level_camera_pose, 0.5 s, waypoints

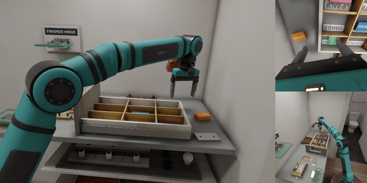R 219 268 768, -1 100 5, -98 0 -20, 94. Base. Camera 398, 1 32 95, 100 -3 0
R555567442499600505402500480094 B500500500

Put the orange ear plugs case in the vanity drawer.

R583587444500600500403500477094
